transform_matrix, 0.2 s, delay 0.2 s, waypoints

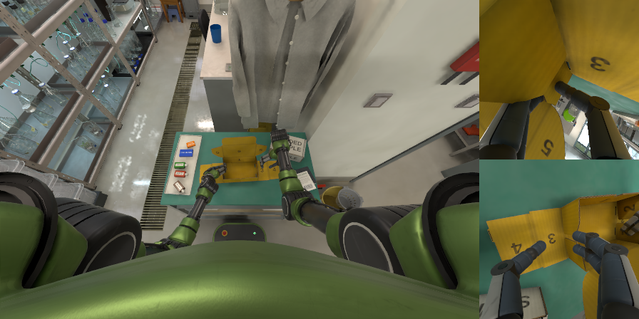R 499 -163 87, -22 42 -88, 1 90 43, 41, tips 0 -29 145, 12 29 147, -12 29 146. L 515 109 43, 71 -48 -51, 27 86 -43, 0, tips 0 2 141, 12 -10 148, -12 -13 147. Base. Head 0 63. Camera 95 1 967, 45 0 -89, 0 -100 0
right matrix: -0.975 0.014 -0.220 0.499 -0.081 0.905 0.418 -0.163 0.205 0.425 -0.882 0.087; gripper: 0.041; thumb: 0.000 -0.029 0.145; index: 0.012 0.029 0.147; middle: -0.012 0.029 0.146
left matrix: -0.648 0.266 0.713 0.515 -0.169 0.863 -0.475 0.109 -0.742 -0.429 -0.515 0.043; gripper: 0.000; thumb: 0.000 0.002 0.141; index: 0.012 -0.010 0.148; middle: -0.012 -0.013 0.147
base: 0.000 0.000 0.000
head: 0.001 1.101

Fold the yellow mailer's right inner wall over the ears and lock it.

right matrix: -0.997 -0.062 -0.048 0.515 -0.077 0.891 0.447 -0.240 0.015 0.449 -0.893 0.056; gripper: 0.042; index: 0.012 0.030 0.146; middle: -0.012 0.030 0.146
left matrix: -0.640 0.273 0.718 0.509 -0.170 0.861 -0.479 0.111 -0.749 -0.429 -0.505 0.033; thumb: 0.000 -0.018 0.130; index: 0.012 0.014 0.135; middle: -0.012 0.015 0.135
base: 0.000 0.000 0.001
head: 0.002 1.101
